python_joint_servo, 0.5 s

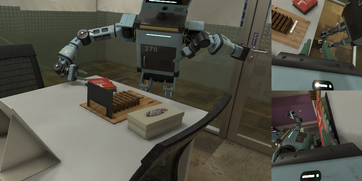R joints 78 75 -98 61 -4 97 -54, 357 -460 71, 0 99 -15, 12 -15 -98, 34. L joints 94 64 -59 128 -58 73 -49, 349 155 262, -23 -67 -71, -94 33 -1, 39. Torso joints 405. Base. Camera 1844 225 576, -92 -20 -34, -23 97 7
right.servo_j([1.367, 1.301, -1.714, 1.068, -0.066, 1.700, -0.936])
right.gripper.move(0.034)
left.servo_j([1.644, 1.117, -1.034, 2.230, -1.020, 1.281, -0.859])
left.gripper.move(0.039)
torso.move(0.405)
base.move(0.000, 0.000, 0.000)

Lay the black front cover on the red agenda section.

right.servo_j([1.567, 1.336, -1.588, 1.274, -0.293, 1.488, -0.823])
right.gripper.move(0.031)
